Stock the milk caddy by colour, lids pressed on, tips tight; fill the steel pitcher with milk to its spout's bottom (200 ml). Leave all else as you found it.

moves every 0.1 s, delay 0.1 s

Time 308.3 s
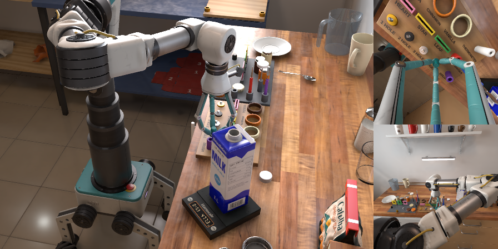C540 R522706495500600500525500403021t500483699i515509699m486508699e450616442

R500499502500425500500t500498500m498501500e499506498
R500498502500424500500
R499498502500424500500t500499501i501500501e498505498
R499499501500424500500
R499499501500424500500m499500500e498505498
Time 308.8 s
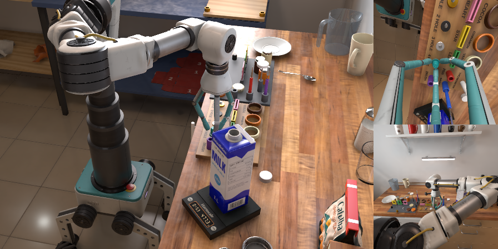C540 R523706495500600500596500472025t500481700i516509700m484509699e450618441

R499499501500423500500
R500498501500423500500e498505498
R499499501500423500500
R500499501500424500500e498505498
R499499501500424500500
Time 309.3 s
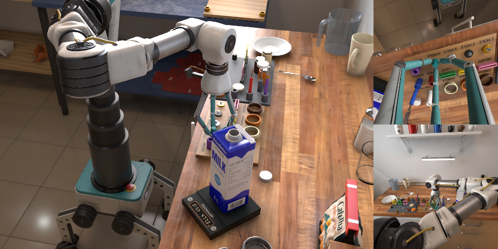C540 R523706495500600500572500569025t500481700i517509700m483509699e450620441

R499498501500424500500e499504499
R499499501500424500500
R499499501500424500500e499504499
R499499502500424500500
R500499502500423499500e499505499
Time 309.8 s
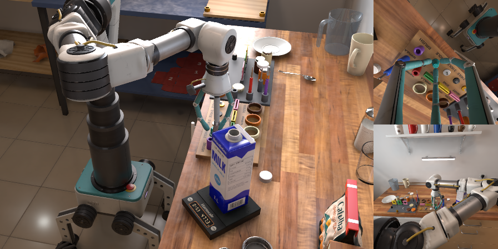C540 R522706495499600500477499597025t500481700i517509700m483509699e450621440

R500498502500423499500
R500498501500427499500e497504498
R499498501500447500500
R499499501499469500500
hold
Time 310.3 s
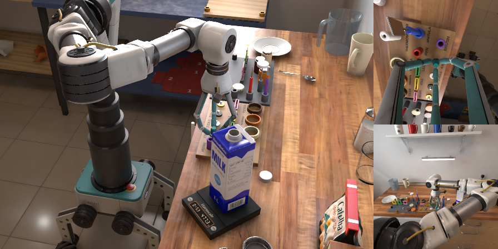C540 R523706495500600500411500546025t500481700i517509700m483509699e450622440

hold
hold
hold
R499499501500502500500t500506500i495497500m504498500
R499499501500507500500
